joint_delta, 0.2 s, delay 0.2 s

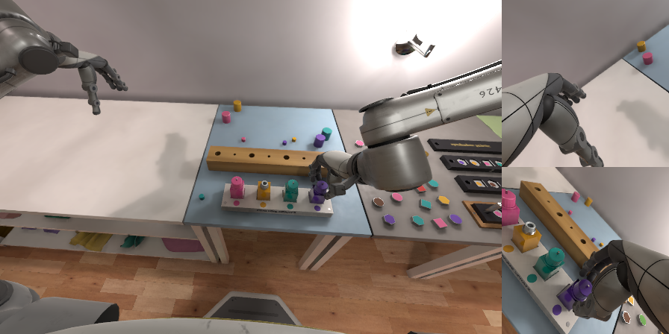R joints 109 66 -114 140 -133 53 -85, 449 -163 91, 0 -2 -100, 95 33 -1, 44, tips 14 20 134, 26 81 135, 7 80 135, -11 43 71. L joints 34 78 -14 118 68 -82 41, 608 440 235, 0 0 -100, -100 0 0, 104, tips 9 10 133, 25 -112 135, 6 -113 135, -11 -113 131. Torso joints 625. Base. Camera 131 6 539, 64 5 -77, 7 -100 0

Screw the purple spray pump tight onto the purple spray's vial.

R596519332426546176194501t500500500i500501500m500501500r500500500 L501500499500500499500500 B500500500
